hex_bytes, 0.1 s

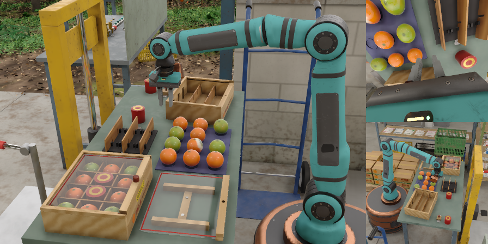R -76 641 1405, 0 100 1, -98 0 20, 26. Base. Camera 1570, -1 46 89, 100 2 0

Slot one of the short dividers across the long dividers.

91488D82F8027FF7CEC2D800800800
